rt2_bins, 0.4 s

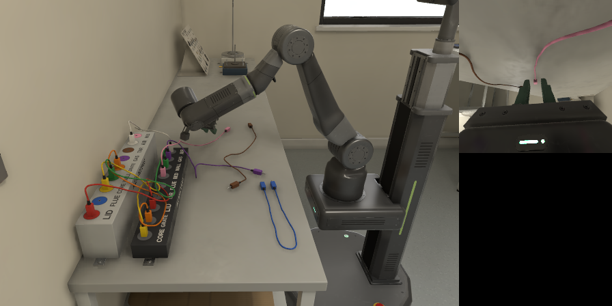R 554 -98 60, -31 -64 -71, 90 -43 0, 23. Base. Camera 494 1053 567, -1 -89 -46, -100 1 0

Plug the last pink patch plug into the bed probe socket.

0 105 82 119 128 128 123 202 128 128 128
